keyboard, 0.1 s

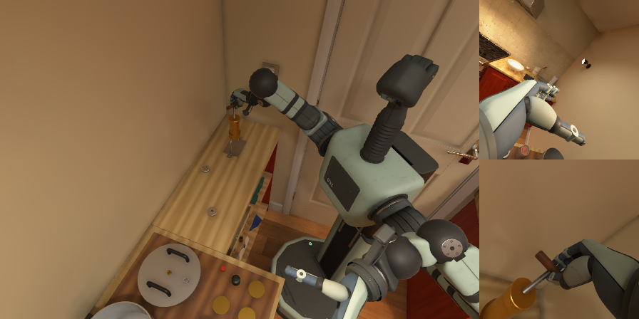R -27 798 1044, -36 89 29, -60 -46 65, 10, tips 10 24 105, 17 47 105, 3 46 106, -10 45 103. L 75 447 109, -99 -1 11, 11 -5 99, 81, tips 13 10 103, 18 -89 104, 3 -89 105, -11 -90 102. Base. Camera 1078, 0 75 66, 100 0 0

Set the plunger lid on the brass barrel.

R> x10
